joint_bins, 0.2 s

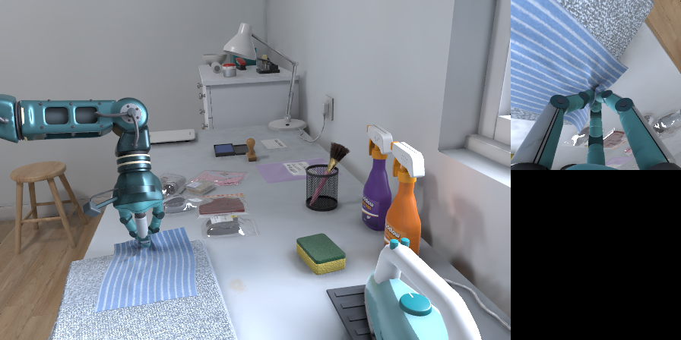R joints 30 -7 91 -26 -89 -79, 288 -134 52, 15 19 -97, 61 75 24, 0, tips 0 -10 153, 5 3 154, -5 3 155. Torso joints 804. Camera -171 -767 453, 75 57 -34, 59 -81 -4

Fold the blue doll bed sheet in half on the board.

163 127 129 154 143 93 90 128 128 128 128 128 128 128 128 128 128
